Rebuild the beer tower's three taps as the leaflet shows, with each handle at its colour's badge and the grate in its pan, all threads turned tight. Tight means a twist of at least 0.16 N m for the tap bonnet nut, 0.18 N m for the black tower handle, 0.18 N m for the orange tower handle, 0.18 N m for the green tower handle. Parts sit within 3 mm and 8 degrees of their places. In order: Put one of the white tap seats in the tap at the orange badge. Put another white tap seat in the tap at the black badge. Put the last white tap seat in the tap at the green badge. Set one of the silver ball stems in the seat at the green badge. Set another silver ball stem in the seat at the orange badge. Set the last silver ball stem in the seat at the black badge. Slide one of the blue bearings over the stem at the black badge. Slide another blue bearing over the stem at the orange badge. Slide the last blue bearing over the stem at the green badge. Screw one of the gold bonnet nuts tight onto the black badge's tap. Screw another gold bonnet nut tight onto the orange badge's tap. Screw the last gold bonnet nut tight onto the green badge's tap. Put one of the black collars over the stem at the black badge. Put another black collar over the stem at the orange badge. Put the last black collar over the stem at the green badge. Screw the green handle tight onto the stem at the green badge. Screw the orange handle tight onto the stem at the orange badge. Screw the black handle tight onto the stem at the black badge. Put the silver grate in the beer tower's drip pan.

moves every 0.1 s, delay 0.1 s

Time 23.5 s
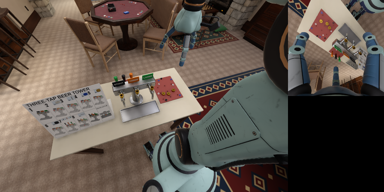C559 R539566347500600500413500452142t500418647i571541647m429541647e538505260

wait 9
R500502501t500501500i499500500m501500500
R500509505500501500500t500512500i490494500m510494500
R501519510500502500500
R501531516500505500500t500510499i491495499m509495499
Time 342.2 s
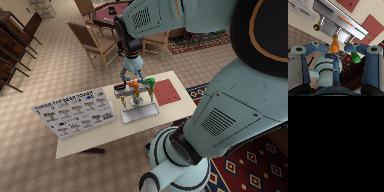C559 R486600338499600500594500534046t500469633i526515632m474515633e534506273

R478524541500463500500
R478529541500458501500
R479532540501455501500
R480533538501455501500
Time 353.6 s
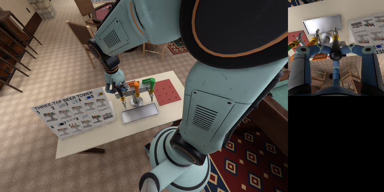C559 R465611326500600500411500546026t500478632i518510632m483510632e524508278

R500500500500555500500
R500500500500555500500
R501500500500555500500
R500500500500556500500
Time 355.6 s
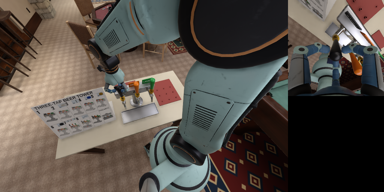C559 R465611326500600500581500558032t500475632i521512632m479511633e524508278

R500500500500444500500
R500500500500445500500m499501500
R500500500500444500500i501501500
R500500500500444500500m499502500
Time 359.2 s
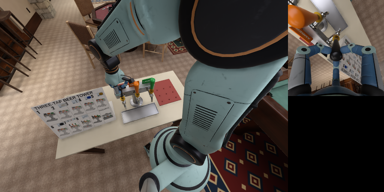C559 R465612326500600500416500446026t500479632i519510632m482511632e524508278

R500500501500556500500
R500500501500555500500
R500499501500556500500
R500499501500556500500
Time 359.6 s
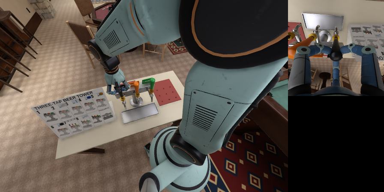C559 R465612326500600500404500527026t500479632i519509632m482510632e524508278

R500500501500555500500
R500500501500555500500
R500499501500555500500
R500499501500555501500
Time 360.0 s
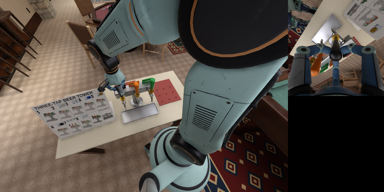C559 R465612326500600500455500590026t500479632i518509632m482510632e524508278

R501500500500555501500
R501500500500556500500
R500499500499556500500
R500499500500555500500
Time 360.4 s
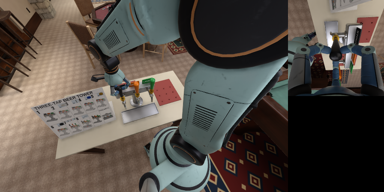C559 R465612326500600500536500593026t500479632i518509632m482510632e524508278

R500500500500556500500
R500500500500556500500
R500499500500556500500
R500500500500555500500t500503499i494499497m505497497
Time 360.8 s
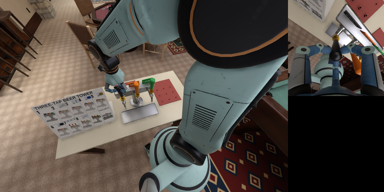C559 R465612326500600500593500536026t500479632i518509632m482510632e524508278

R500500500500555500500t500501500i498499499m502499499
R500499500500548500500t500499500i501500500m499500500
R500500500500510500500t500497500i503502500m498501500
R500500500500468500500t500496500m498501500
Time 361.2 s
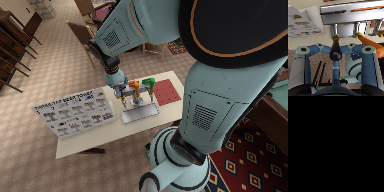C559 R465612326500600500595500467028t500478632i519510633m480511633e524508278

R500500500500448500500
R500500500500445500500t500499500
R500500500500445500500i501501500m499501500
R500500500500444500500
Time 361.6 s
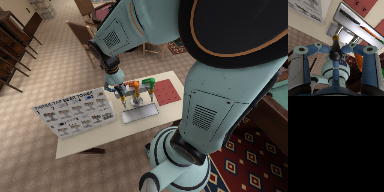C559 R465612326500600500592500540033t500475632i521511632m479511633e524508278

R500500500500444500500
R500500500500445500500
R500500500500445500500
R500500500500445500500
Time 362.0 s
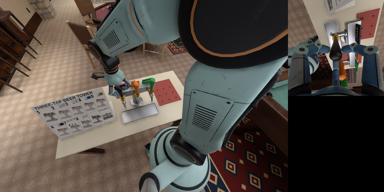C559 R465612326500600500532500595034t500475632i522512632m478512633e524508278

R500500500500444500500
R500500500500444500500
R500500500500444500500
R500500501500444500500
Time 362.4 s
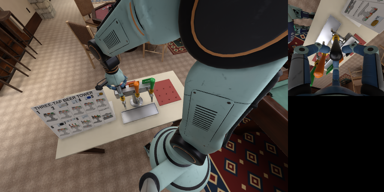C559 R465612326500600500451500587034t500475632i522512632m478512633e524508278

R500500501500445500500
R500500500500444500500
R500500500500444500500
R500500500500444500500
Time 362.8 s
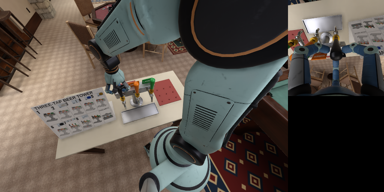C559 R465612326500600500403500522034t500475632i522512632m478512633e524508278

R500500500500445500500
R500500500500445500500
R500500500500444500500
R500500500500444500500
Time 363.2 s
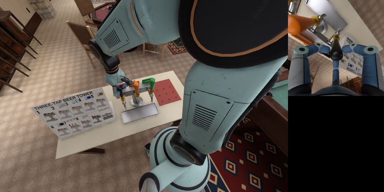C559 R465612326500600500417500444034t500475632i522512632m478512633e524508278

R500500500500444500500
R500500500501445500500
R500500500501444500500
R500500499500444500500t500505501i496498500m505498500
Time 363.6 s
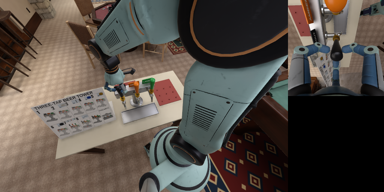C559 R465612326500600500486500401034t500475632i522512632m478512633e524508278

R500500500500444500500
R500500500500448500500t500505500i496498500m505498500
R500500500500468500500t500504500i499500500m500500499
Rt500500499i498498499m504499498
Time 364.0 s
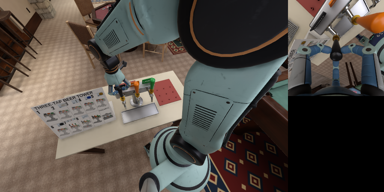C559 R465612326500600500559500420027t500479633i519511633m481511634e524508278

Rt500502498i495496497m507497496
R500500500500500500500
R500500500t500502498
R500500500500504500500
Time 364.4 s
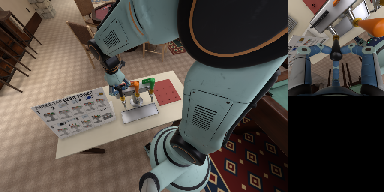C559 R465612326500600500563500422026t500479632i518510632m481510633e524508278

R500500500500523500500
R500500501500544500500i495498497
R500500501500553500500
R500500500500555500500t500503498i493498496
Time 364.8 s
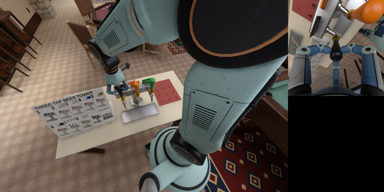C559 R465612326500600500523500403026t500479632i519510632m482511633e524508278

R500500500500555500500m506495496
R500500500500555500500t500504498i492498496m507495496
R500500500500555500500
R500499501500556500500
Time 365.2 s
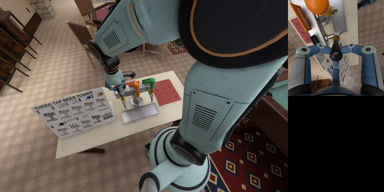C559 R465612326500600500444500417026t500479632i519510632m482510632e524508278

R500499501500555500500
R500500500500556500500
R500500500500556501500
R500500501500555501500
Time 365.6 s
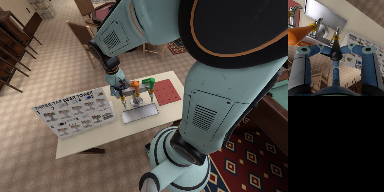C559 R465612326500600500401500486026t500479632i519510632m482510632e524508278

R500500501500555500500
R500500501499555500500
R500500501499556500500
R500500501500556500500
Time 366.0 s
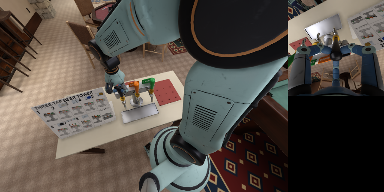C559 R465612326500600500423500563026t500479632i519510632m482510632e524508278

R500500500500556500500
R500499500500555500500
R500500501500556500500
R500500501500555500500
